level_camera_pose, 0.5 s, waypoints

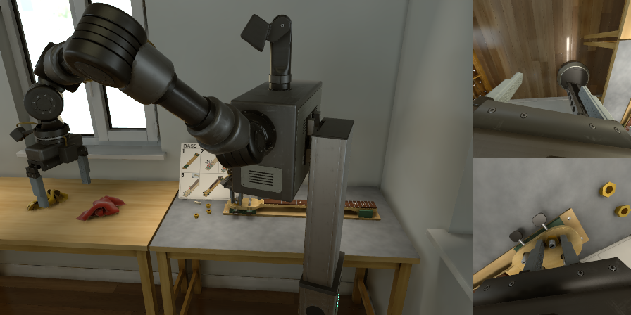R -19 827 1459, 0 100 0, -89 0 46, 32. L -403 360 706, 0 100 0, 39 0 92, 110. Base. Camera 1692, -1 38 93, 100 2 0
R495707615500600500411500546032 L399590426500600500539500592110 B500500500

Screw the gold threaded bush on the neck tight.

R495707615500600500402500519000
